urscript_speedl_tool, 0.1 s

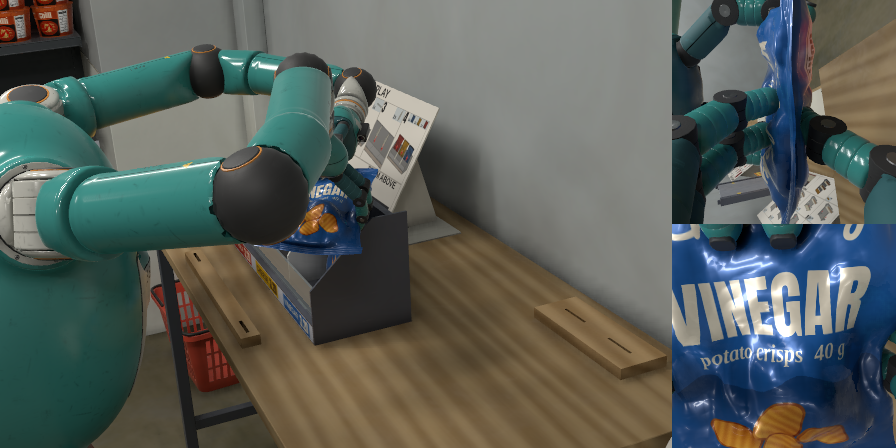R -50 461 1224, 3 91 42, 97 7 -21, 99, tips 0 -61 145, 12 56 146, -12 53 147. L -44 430 1286, -22 34 -91, 4 94 34, 4, tips 0 10 144, 12 -10 145, -12 -12 146. Base. Camera 672, -2 36 93, 100 7 0

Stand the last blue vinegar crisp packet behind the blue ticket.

speedl(in_tool([-0.008, -0.002, -0.081, 0.00, 0.00, 0.00]), a=5) # right
rq_move(52) # right
set_thumb([0.000, -0.074, -0.002]) # right
set_index([0.000, 0.061, -0.003]) # right
set_middle([0.000, 0.066, -0.002]) # right
speedl(in_tool([0.000, 0.000, 0.000, 0.00, 0.00, 0.00]), a=5) # left
rq_move(255) # left
set_thumb([0.000, 0.000, 0.000]) # left
set_index([0.000, 0.015, -0.004]) # left
set_middle([0.000, 0.000, 0.000]) # left
set_base([0.000, 0.000, 0.00])
